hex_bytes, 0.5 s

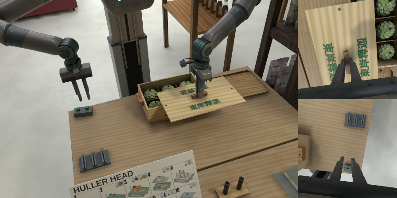R -362 746 893, 0 100 0, -97 1 -26, 26. L 184 819 946, 1 100 -1, -28 1 96, 16. Base. Camera 1692, -5 66 75, 100 8 0

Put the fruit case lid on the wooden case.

801804802800800800CB4B54CDF8298107F1813FEF800800800
